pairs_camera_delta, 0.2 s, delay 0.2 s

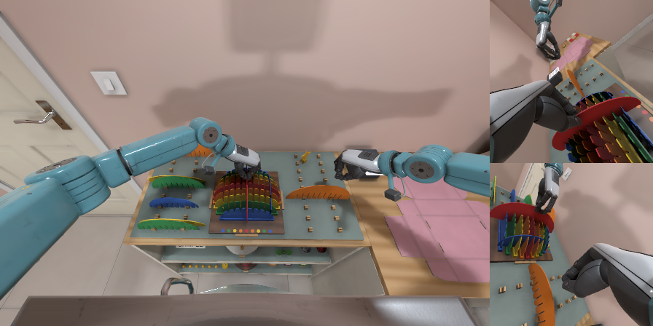R 297 39 617, -9 52 85, -63 -69 36, 0, tips 14 39 124, 21 48 125, 4 49 125. L 8 42 647, 2 61 79, -99 11 -6, 0, tips 15 -39 125, 21 -51 126, 4 -53 125. Base. Head 0 52. Camera 726, 0 -61 -79

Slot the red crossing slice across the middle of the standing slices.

R: thumb thumb_x=+0 thumb_y=+3 thumb_z=-1 index index_x=+1 index_y=+2 index_z=+0 middle middle_x=+0 middle_y=+0 middle_z=+1 | L: position x=+0 y=+17 z=+22 rotation rx=+0.1 ry=+0.0 rz=+0.0 thumb thumb_x=+3 thumb_y=-13 thumb_z=-4 index index_x=+0 index_y=+2 index_z=-1 middle middle_x=+1 middle_y=+4 middle_z=-2 | head pan=-0.1 tilt=-0.1
